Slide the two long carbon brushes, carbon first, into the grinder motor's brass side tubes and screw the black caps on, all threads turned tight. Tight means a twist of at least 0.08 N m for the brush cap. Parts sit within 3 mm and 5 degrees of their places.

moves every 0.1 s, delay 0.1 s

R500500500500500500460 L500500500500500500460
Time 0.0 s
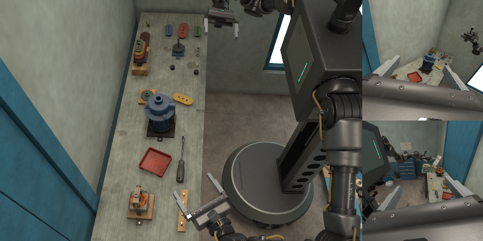C557 R537712485496507400402481503110e589743575 L506728340450507586587504550110e605728291

R497508496502502499460 L494503507498499499460
R493521489505505498460 L485507517495498498460
R488535483507507497460 L476511527492497496460
R484544479509509496460 L469514534490496495460
R482551476511511495460 L464516539488495494460
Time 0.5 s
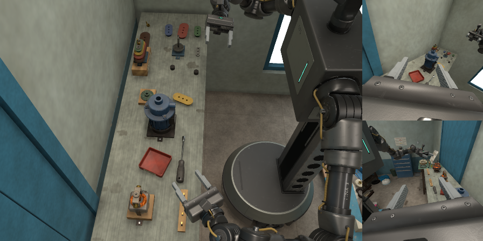C557 R534722481489514402402484508073e588745573 L499731347448515584585504552066e601729292

R482554474513513495463 L462517543487494494470
R483557473514514495500 L461518546485493493500e449509523
R483560472515514495500 L460519549484492493500e443509529
R483560473515514495500 L460518550483492493500e440505534
R484559474516515495500 L460518551483492493500e438501540
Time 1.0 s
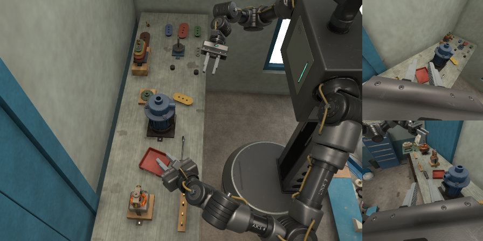C557 R525750467471537412404488526028e586755561 L480740370443540572580508559028e577732301

R485556476516516495500 L461517552483491493500
R485554477516516495500e497523456 L463517553482491493500
R486549479516516495500e496521454 L466517552482490494500
R486544481516516495500 L468517550482489494500
R487536485514516496500 L474517545484489495500
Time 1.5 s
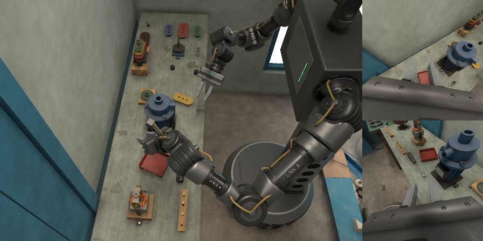C557 R517777455455561435413486547028e584767541 L461749395440565547572518567028e547730324

R488528488513516497500 L479517541485489495500
R491520492511514498500 L485515533488489497500
R493513495508511499500 L489511525491491498500
R496508497505507499500 L494507515494494499500
hold
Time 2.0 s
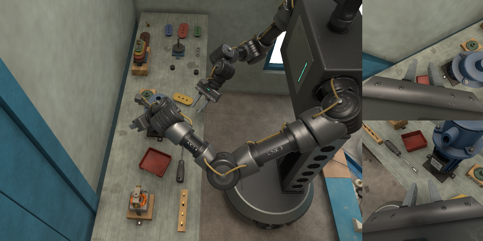C557 R512788450446573458425480563028e584772525 L452756412439576522562528573028e531724349

R500500500501501500500 L500501501
hold
hold
R500500500 B500500499
B502500494
B504500484
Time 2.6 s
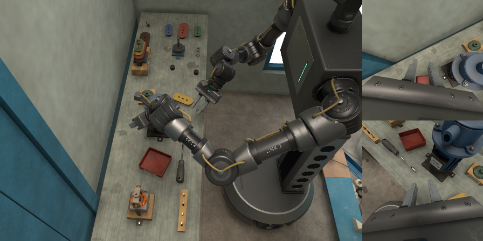C557 R512789450445573460426479564028e584772523 L451757413439576520561529574028e530724352

B507500473
L499500502 B509500463
R500500502 L499500503 B512500454
B514499446
L500500502 B516499438
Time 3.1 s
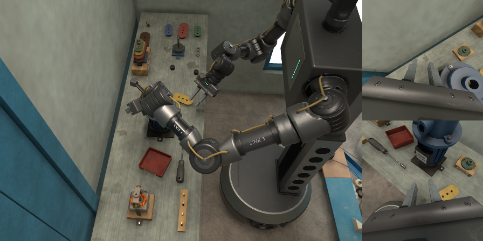C557 R510789464441573466433479572028e590772528 L445757434441576527569529567028e516724364

R500501501 B517499432
R500500501500501500500 B519499427
B520499424
R500500501 B520498422
B520498421
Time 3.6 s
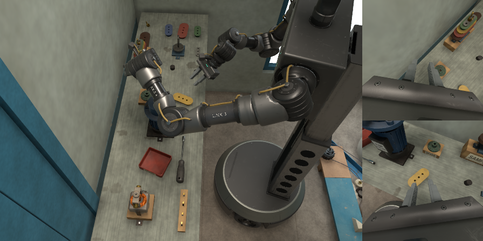C557 R511789496434573484455479587028e605773537 L441757484450576542584529546028e491724398

B520498423
B519498427
B518499430
B517499435
B516499440
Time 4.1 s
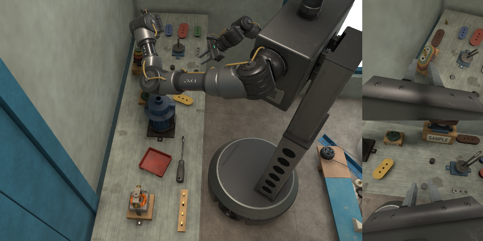C557 R522789530432573503482479596028e623773542 L451757539465576554593529520028e474724442

B514499447
B511499456
R500499499 L500499499 B508499466
B506499476
R499499498 L499499497 B504499486
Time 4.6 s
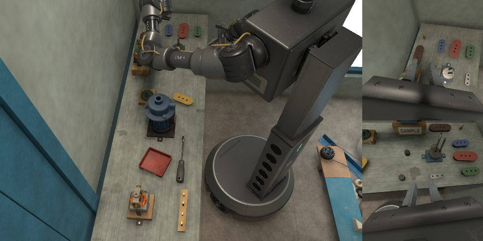C557 R534789550434573516501479598028e636773542 L466757572475576560596529502028e470724472

R499500498500499500500 L498500497 B500500495
R499500499 B494500495
B486500490
B478500482
B471500475
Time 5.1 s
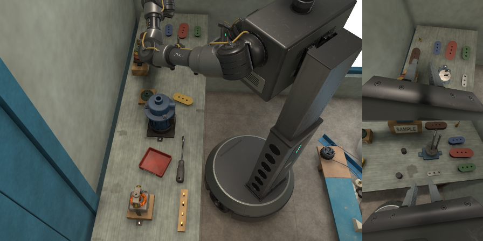C557 R537789551435574518503479598028e640772540 L470757574478576560596529499028e472724475

L504498500 B464501468
R502499499 B457501463
B450502460
R501499499 B445502456
L501497498 B441503453
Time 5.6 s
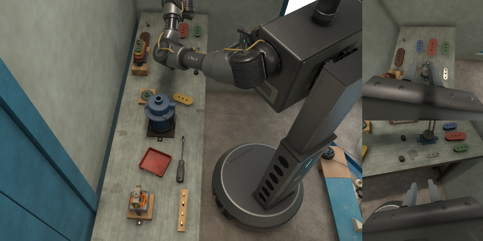C557 R562789540437574525514479597028e662772518 L498757572485576563595529488028e488724473

B437503450
B433503448
R500500499500501500500 L500500499 B431504447
B429504445
B430504447
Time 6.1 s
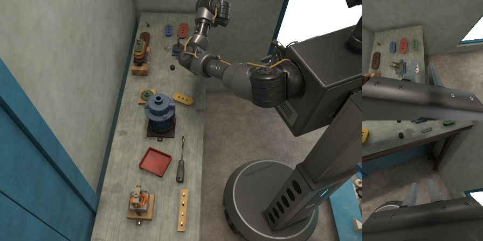C557 R599789517443574537533479592028e693772475 L543757561497576564591529470028e514724465

B429504447
B431504447
R500499500 B435504451
B438503454
B441503457
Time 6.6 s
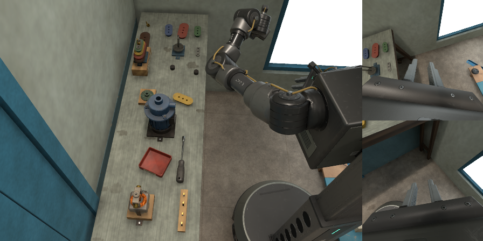C557 R633788484452573548552479583028e716773425 L587756538510576564583530452028e539724452

B447503460
B452502463
B459502470
R499501501 B466502475
B472501480
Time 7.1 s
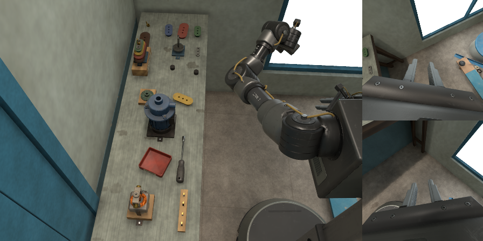C557 R654788456460573555564479574028e727772384 L616756516520576562574530440028e555724438

R499501501 L499501501 B480501488
R498500501 L497501501 B488501492
hold
B500501502
B501501508
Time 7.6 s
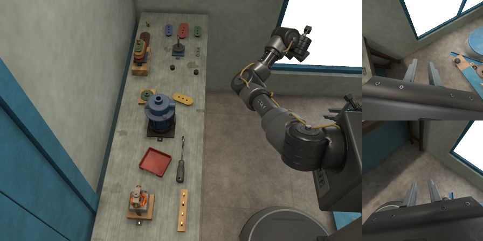C557 R658788445462573557567479571028e728773371 L623756507522576561572530437028e559724432

R500501501500499500500 B501501515
B502501522
B502501530
R499500500 B502501536
L499500501 B503501542
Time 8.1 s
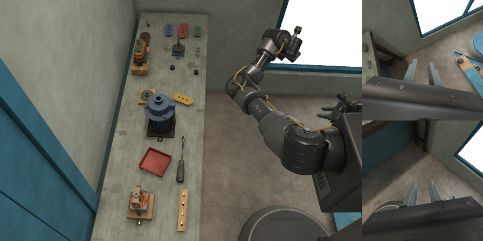C557 R650789447458573553561479576028e725772378 L611756507518576562576529442028e552724426

L498500500 B503501547
B503501553
R499499499 B504501559
B504501562
R499500500 B504501567
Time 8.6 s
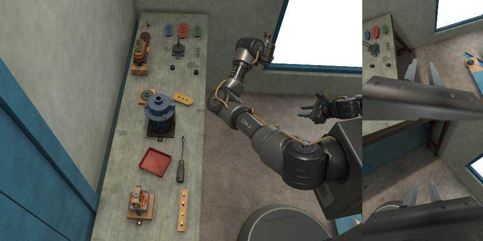C557 R626789448448573544545479587028e714772395 L576757499506576564586529458028e534724409

L500500499 B504501571
B505501573
L499499499 B505501576
B504501580
B504501581
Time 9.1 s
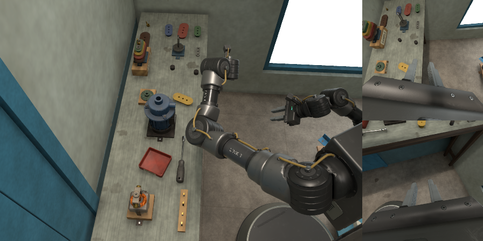C557 R593789442438573528520479596028e692772414 L531757477488576564594529483028e516724378

B505502583
B505502583
B505502582
B504502582
B504502582
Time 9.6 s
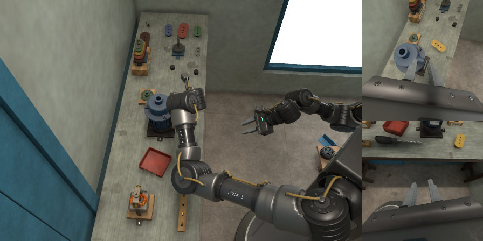C557 R560789424433573508489479597028e663772428 L490757437469576557595529513028e506724339

B504502580
B504502578
B504502574
R500500500 B504502571
B503502567
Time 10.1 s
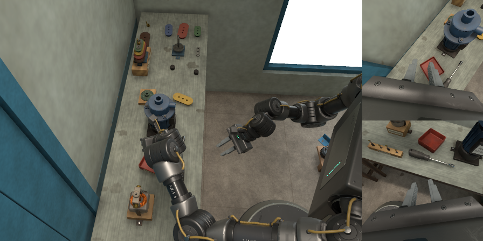C557 R535789397433573487460479589028e631772432 L464757388453576545586529541028e509724300

B503502564
B503502562
L501500500 B502502555
B501502550
R501499501 B501502545
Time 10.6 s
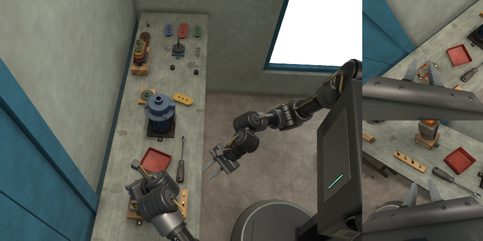C557 R521789371438573472440479577028e606772429 L454757346444576532574529560028e519724271

L501499501 B501502540
L500499501 B501502534
L499500501 B501502526
R500500501 B501502519
L500500502 B500502513
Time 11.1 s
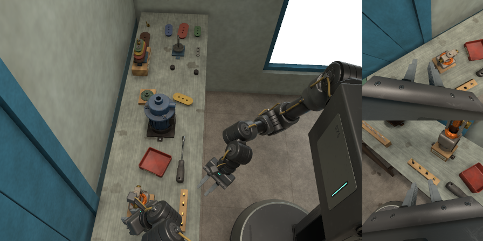C557 R517789355443573463430479568028e593772424 L454757321440576524565529570028e528724256

R501500502
R501500501 L501499502
hold
hold
hold
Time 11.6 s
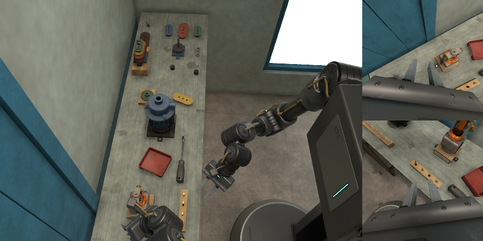C557 R516789353444573462428479566028e591772423 L454756318439576523563529571028e530724254

R500501500 L500501500 B500500500
R500507500e500507500 L500507500e500507500
R501516500e500516500 L501516500e500516500
R500522500e500523500 L500523500e500523500
R499522500e499523499 L499522500e500523500
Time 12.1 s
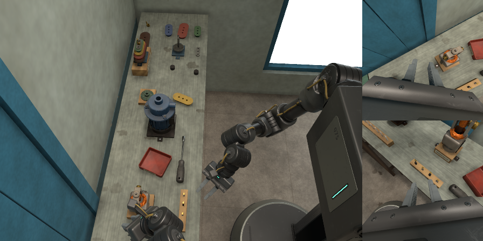C557 R516792353444573462428479566028e591775424 L454760318439576523563529572028e530727254

R499517500e499518499 L499516500e499518500
R500509500e499510500 L500508500
R501502500 L501501500
hold
hold
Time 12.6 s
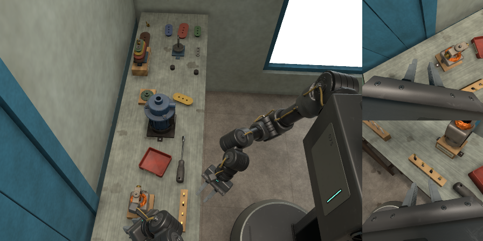C557 R516799353444573462428479566028e591782423 L454766318439576523563529572028e530734254

hold
R497499502502506499500 L503508503501497501500
R494498504505512498500 L508515506502493502500
R492496505506517497500 L512522509502490502500
R491495506507520496500e504507445 L514524510502487502500
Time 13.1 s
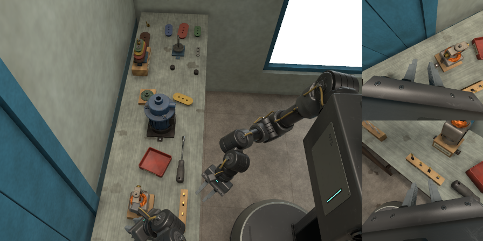C557 R515798354442575468433478571028e590783420 L456769319438575521560529574028e531737254

R491494511507523495500e505504450 L518527511503485502500
R491491518506525494500 L524530513504483502500
R491487527502525495500 L534532515505480499500
R491485535499526495500 L543532516505478496500
R491484540495525496500 L550529515507479493500e542553545
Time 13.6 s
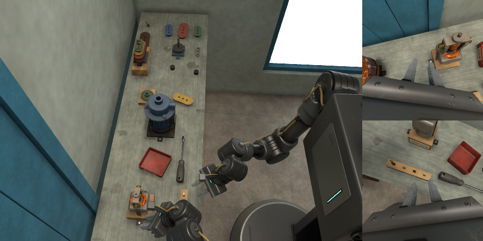C557 R510794361442582498462476589028e591784398 L466783325432573507537525589028e538750261

R490484541492523497500 L552524512509481490500e556557550
R490486537491519498500 L551520507510485488500e563551551
R489488530491516499500 L547515503510488488500e561539545
R490491523493513500500 L537512500508492490500e551527533
R491493516494509500500e494499503 L527508499506495493500
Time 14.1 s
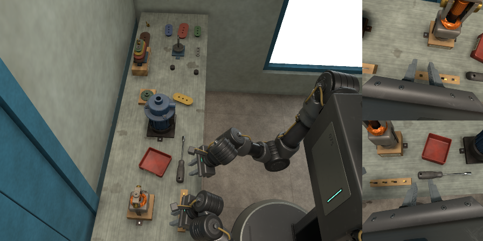C557 R505787379448585507496489599028e590783390 L491795331445583501511506599028e565774284

R495496509497505500500e496500505 L514504499503497496500
Re499500504
L500500500500500500500
hold
hold
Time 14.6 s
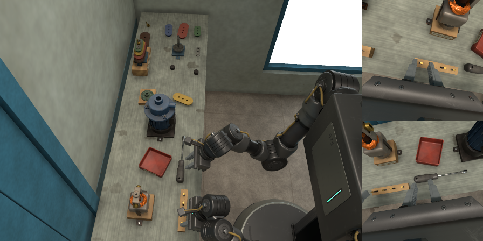C557 R503786384449586507504494600028e588782390 L498797331450587503506500600028e574779290

hold
R500500500
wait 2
L499507501
L499514501
L499520501
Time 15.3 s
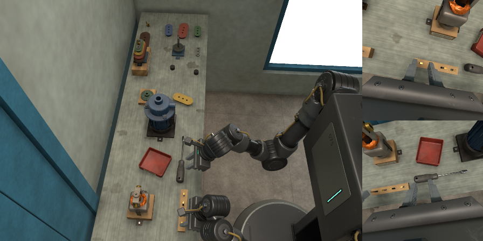C557 R503786383449586507504494600028e588783391 L498798331450587503507500600028e574779289

L499521500
L499519500501500500500
R500500500 L500515500
L500510500
L501506500500500500500
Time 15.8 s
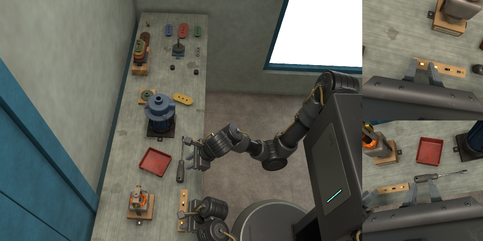C557 R503786383449586507504494600028e588783391 L497807331450587503506500600028e567776276

hold
hold
hold
L500500500500500500472
hold
hold
